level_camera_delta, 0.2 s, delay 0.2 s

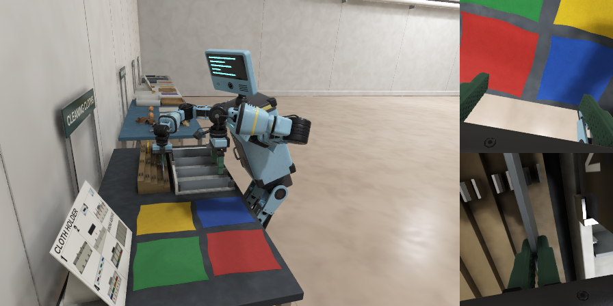R -382 660 1586, 0 100 0, 97 0 26, 5. L -34 432 1042, 0 100 0, -24 0 97, 110. Base. Camera 743, 1 34 94, 100 -4 0

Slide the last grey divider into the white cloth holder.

R500422504500501500495 L500500500 B500500500
